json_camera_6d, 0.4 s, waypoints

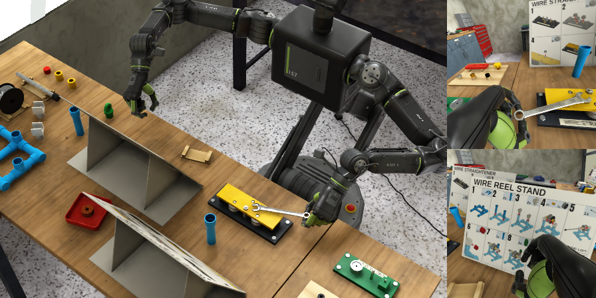R -233 -108 1953, 41 82 39, -63 57 -53, 8, tips 18 31 107, 18 63 108, 7 44 74, -10 40 66, -22 39 59. L 233 204 1792, -49 53 69, 25 -68 69, 5, tips 18 -33 105, 19 -60 107, 6 -46 62, -10 -43 55, -22 -42 51. Base. Camera 1497, -2 -68 -73
{"right": {"position": [-0.233, -0.108, 1.953], "rotation": [0.659, 0.029, -0.751, -0.631, 0.565, -0.532], "gripper": 0.008, "thumb": [0.018, 0.031, 0.107], "index": [0.018, 0.063, 0.108], "middle": [0.007, 0.044, 0.074], "ring": [-0.010, 0.040, 0.066], "little": [-0.022, 0.039, 0.059]}, "left": {"position": [0.233, 0.204, 1.792], "rotation": [-0.838, -0.507, -0.199, 0.245, -0.678, 0.693], "gripper": 0.005, "thumb": [0.018, -0.033, 0.105], "index": [0.019, -0.060, 0.107], "middle": [0.006, -0.046, 0.062], "ring": [-0.010, -0.043, 0.055], "little": [-0.022, -0.042, 0.051]}, "base": [0.000, 0.000, 0.000]}

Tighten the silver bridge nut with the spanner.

{"right": {"position": [-0.233, -0.108, 1.953], "rotation": [0.659, 0.028, -0.752, -0.631, 0.565, -0.532], "gripper": 0.007, "thumb": [0.018, 0.032, 0.106], "index": [0.018, 0.062, 0.108], "middle": [0.007, 0.044, 0.074], "ring": [-0.010, 0.040, 0.066], "little": [-0.021, 0.039, 0.059]}, "left": {"position": [0.236, 0.170, 1.823], "rotation": [-0.868, -0.334, -0.367, -0.031, -0.702, 0.712], "gripper": 0.000, "thumb": [0.020, -0.049, 0.097], "index": [0.022, -0.042, 0.096], "middle": [0.006, -0.045, 0.062], "ring": [-0.010, -0.043, 0.055], "little": [-0.022, -0.042, 0.050]}, "base": [0.000, 0.000, 0.000]}
